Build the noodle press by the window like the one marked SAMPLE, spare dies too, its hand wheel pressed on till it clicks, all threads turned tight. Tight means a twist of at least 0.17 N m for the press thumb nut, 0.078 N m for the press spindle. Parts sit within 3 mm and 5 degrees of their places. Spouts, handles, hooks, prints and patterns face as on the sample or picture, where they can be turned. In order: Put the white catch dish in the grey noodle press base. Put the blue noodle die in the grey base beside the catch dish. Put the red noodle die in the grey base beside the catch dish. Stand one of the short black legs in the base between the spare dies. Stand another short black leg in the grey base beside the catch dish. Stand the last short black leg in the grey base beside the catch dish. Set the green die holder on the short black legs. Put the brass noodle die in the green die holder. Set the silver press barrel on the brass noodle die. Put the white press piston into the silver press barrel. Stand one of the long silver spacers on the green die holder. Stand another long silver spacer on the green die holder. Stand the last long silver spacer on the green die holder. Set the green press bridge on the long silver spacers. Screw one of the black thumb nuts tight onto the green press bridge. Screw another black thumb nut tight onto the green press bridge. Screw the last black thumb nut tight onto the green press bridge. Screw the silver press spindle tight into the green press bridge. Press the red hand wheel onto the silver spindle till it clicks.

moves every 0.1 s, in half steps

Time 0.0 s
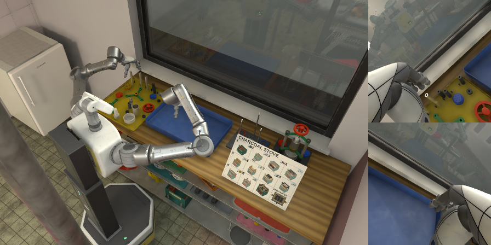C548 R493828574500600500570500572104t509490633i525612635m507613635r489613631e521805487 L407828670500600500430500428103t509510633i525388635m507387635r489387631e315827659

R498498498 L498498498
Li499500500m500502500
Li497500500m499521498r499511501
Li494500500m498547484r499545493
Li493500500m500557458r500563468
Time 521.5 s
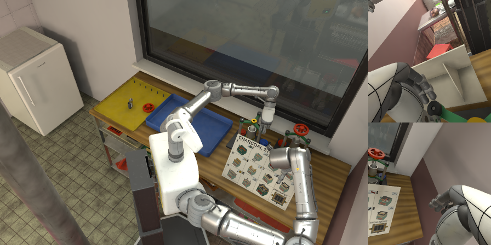C548 R615789432500600500596500527104t509490633i525612635m506613635r489613631e595765343 L614843551500600501522499598028t515474634i526430634m506428635r489456562e535792581

L494498501498392500500
L496498500498392498500t501495499e410480547
L496496498500392498500
L496496498500396498500
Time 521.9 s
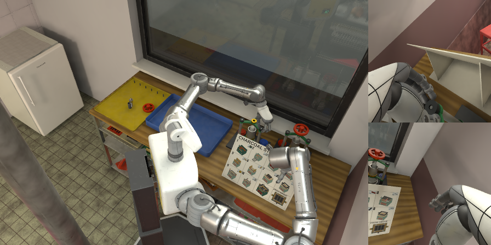C548 R615789433500600500596500527104t509490633i525612635m506613635r489613631e595765343 L614843552498600501439498579026t515471633i526429634m506427635r489456562e516787591

L496496496498400498500
Re502502504 L497498494498400498500e469522509
L499500494500396498500t500499500
L498498498500394496500t500501500
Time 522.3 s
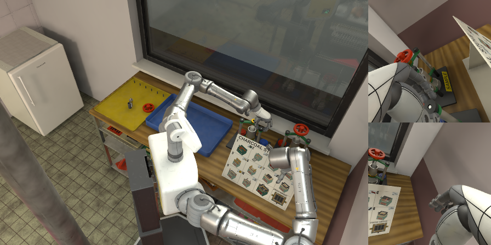C548 R615789432500600500596500527104t509490633i525612635m506613635r489613631e595765343 L613843552498600500402498518024t515469633i526429634m506427635r489456562e508789594

L500496498502392496500t499503501i500496501m500499501r500500502
L498496498502406498500t500500501i500500501r500501509
L498498496502426498500t500497501i500502501
L498498498502468500500t501496500i500504500
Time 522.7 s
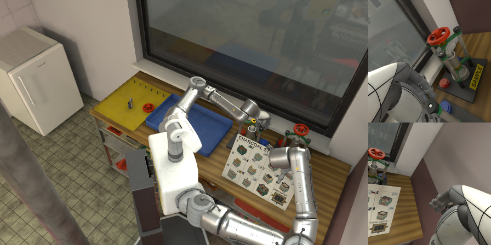C548 R615789432500600500596500527104t509490633i525612635m506613635r489613631e595765343 L613843552500600499411499454026t515470634i526428635m506426636r490457569e515796591

L498498500502514500500t500498499i500500499m500502499
L498498500502556500500t500494498i499502499m500505498r500499499
L496498502500586500500t501489497i499504499m500507498r500500497
L498498502498602500500t501488497i499505499r500500497
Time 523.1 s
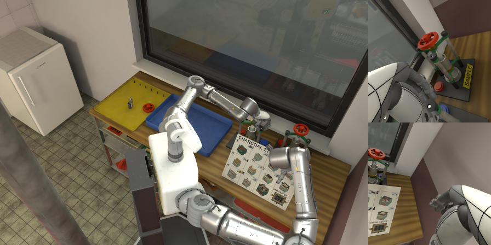C548 R615789432500600500596500527104t509490633i525612635m506613635r489613631e595765343 L613844551499600500401499484020t516466633i525431635m506428635r489456569e511793593

L500496500498604498500t500489497m500507498r500500497
L500496500498600498500t500489497i500504499r500500497
L502496500498598498500t500488497r500500497
L502496498498600500500t500488496r500500497
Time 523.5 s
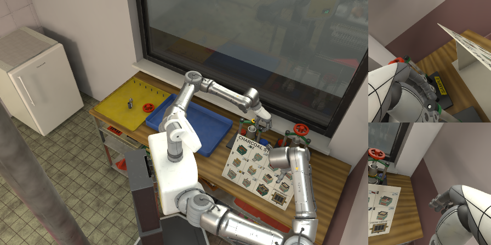C548 R615789433500600500596500527104t509490633i525612635m506613635r489613631e595765343 L613844552499600500416499554019t516466634i526432634m506429635r490457565e510787593

L502496496498604500500t500488496r500499497
L504496496498606500500t501488496r500499497
L505496494498608500500t501488497m500505499
L503496492498610500500t501487497i499502500r500499498
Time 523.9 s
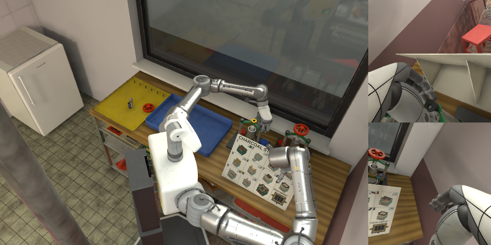C548 R615789433500600500596500527104t509490633i525612635m506613635r489613631e595765343 L613844553500600500476500597020t516467634i526433634m507429635r489456562e524791587

L503496490500610500500t501487497e606506433
L503496488500600500500t500492498i500501500m500502499e602500431
L501496488500580502500t500498500i500500499m500500499r500501501e577498440
L501496488500556502500t500500499i500499500m500499500e555496454
